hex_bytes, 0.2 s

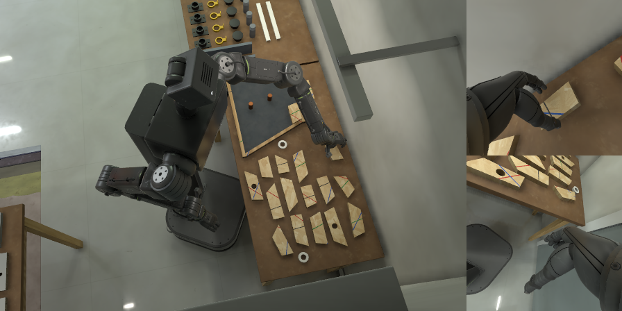R -156 1553 346, -31 95 11, 89 32 -31, 81, tips 13 -10 103, 18 89 104, 3 90 105, -11 90 102, -24 88 86. L 418 1597 681, -1 100 -1, -93 -1 -35, 63, tips 13 -1 105, 20 -77 105, 5 -77 105, -8 -34 55, -18 -32 50. Base. Camera 1645, -2 93 38, 100 3 0

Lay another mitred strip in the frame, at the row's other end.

8008008008008008000008008008008008008008008008008008008008008008008037F883D8128067E9361800800800800800800800800800800800800800800800800800800
